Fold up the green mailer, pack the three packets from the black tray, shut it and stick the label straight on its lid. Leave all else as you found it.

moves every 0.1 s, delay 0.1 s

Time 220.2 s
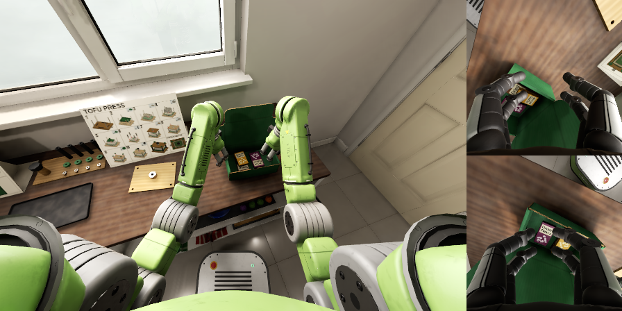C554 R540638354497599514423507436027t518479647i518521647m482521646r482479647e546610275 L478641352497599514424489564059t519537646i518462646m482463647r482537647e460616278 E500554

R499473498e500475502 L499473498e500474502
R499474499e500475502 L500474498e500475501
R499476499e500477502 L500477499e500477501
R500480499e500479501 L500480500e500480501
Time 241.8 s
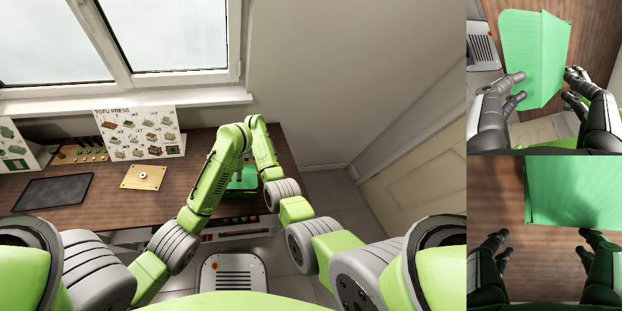C554 R522679374500600500400500490112t518436647i518564647m482564647r482436647e537620298 L499639334500597524501476597059t519538646i518462647m482462647r482538646e462615262 E500554

R498499497 L498521493487500500500
R498499497i500501500 L498520493489500500500
L498519494497500500500
L499519497505500500500e495515490
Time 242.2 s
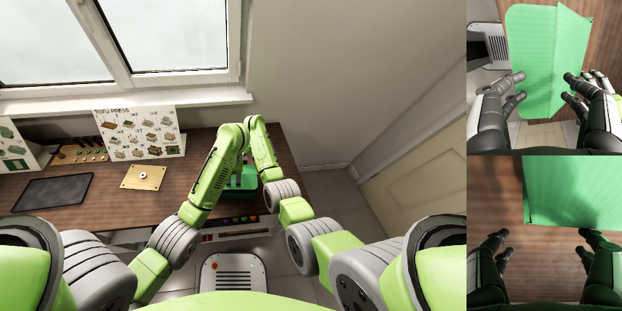C554 R521680373500600500400500490112t518436647i518563647m482564647r482436647e536620297 L499648331500600507501493600059t519538646i518462647m482462647r482538646e462613264 E500554

L500519499509500500500
L500519501509500500500m500501500
L500517505507500500500
L500515510
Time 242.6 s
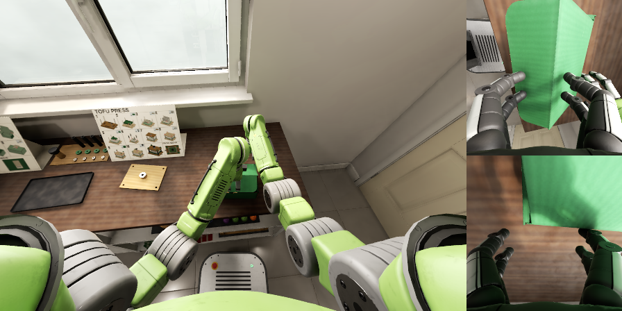C554 R521679373500600500400500490112t518436647i518563647m482564647r482436647e536620298 L499655332500598518501482598060t519538646i518461646m482461647r482538646e460620260 E500554

L500513514498500500500
L500513515495500500500i500502500m500503500
Ri500502500 L500514512i500503500m500504500
Ri500502500 L499516506i500504500m500505500
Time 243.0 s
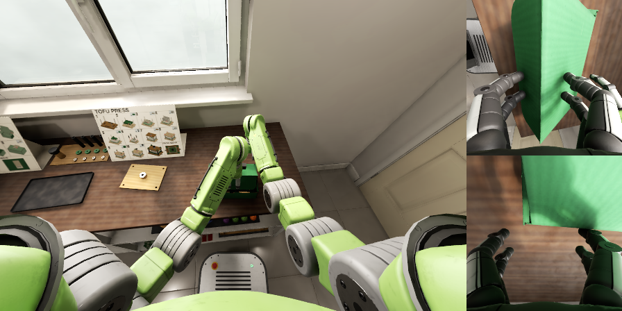C554 R521679373500600500400500490112t518436647i518563647m482564647r482436647e536620298 L499661338500599515501485599062t519538646i518460647m482460647r482538646e462622264 E500554

Ri500502499 L499517497505500500500
L499516490510500500500t500497500i500505500r500496500
L500517486513500500500t500493499i500510499m500509499r500490499
L500517485511500500500i500509499
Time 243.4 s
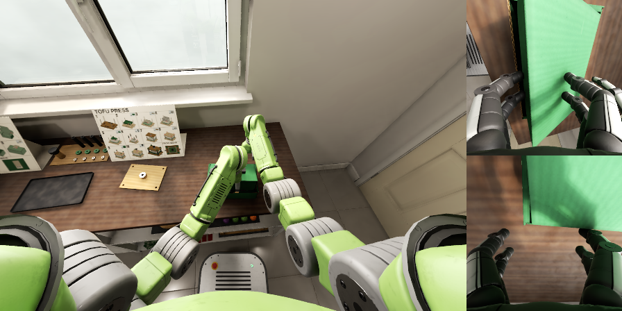C554 R521679373500600500400500490112t518436647i518564647m482564647r482436647e536620297 L499668337500597524501476597062t519539647i518460647m482460647r482539646e460627260 E500554

L500512488500500500500i500508499r500488499
L499508492488500500500m500506499r500490499
Ri500500501 L500507493483500500500
Ri500500501 L500510491484500500500t500495500i500508499m500508499r500488499
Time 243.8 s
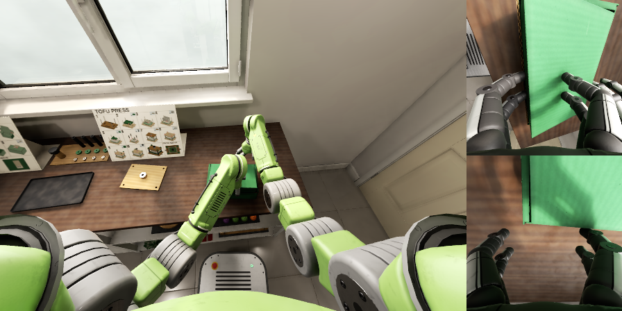C554 R521679373500600500400500490114t518436647i518565646m482564647r482436647e536620298 L499672333500598518500482598051t519533646i518466646m482465646r482537646e459628258 E500554

L500509491489500500500i500505500m500505500r500490499
Ri500499500 L499508493494500500500t500505501i500496501m500496501r500502501
L499507494496500500500t500507501i500492501m500493501r500507501
L499507495r500509501
